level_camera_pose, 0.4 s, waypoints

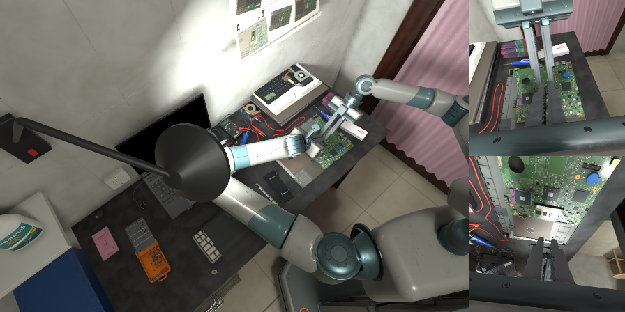R 333 1011 623, -49 77 -41, 64 0 -77, 13. L 310 993 602, 59 64 48, 64 -1 -77, 4. Base. Camera 1131, -5 88 47, 100 5 0
R583753406451577459564500423013 L578748400559564548564499423004 B500500500

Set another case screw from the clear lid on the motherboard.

R582753405 L578748401559564549564500423006
